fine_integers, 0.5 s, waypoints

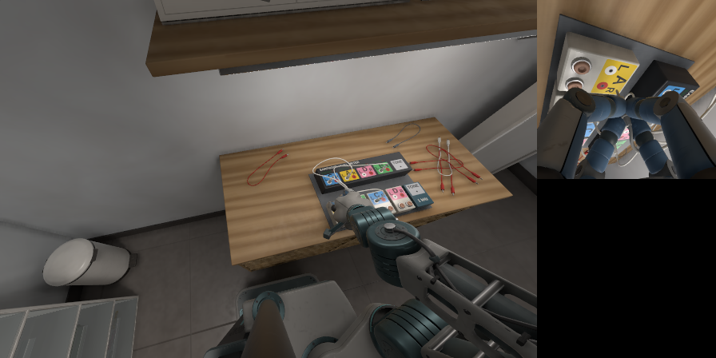R 258 404 116, 28 48 -83, 24 81 54, 5, tips 0 -12 156, 10 0 157, 0 12 157, -13 0 159. Base. Head 78 60. Camera -46 228 699, 10 49 -87, 98 -21 0
25762,40395,11606,4558,27831,7970,525,0,-1229,15583,962,0,15690,0,1196,15722,-1289,0,15898,0,0,0,13625,10481

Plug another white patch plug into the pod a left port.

25668,40364,9350,4525,27866,7985,0,0,1654,13544,-3237,0,11946,0,-3085,11933,3429,0,11739,-11,1,2,13621,10480
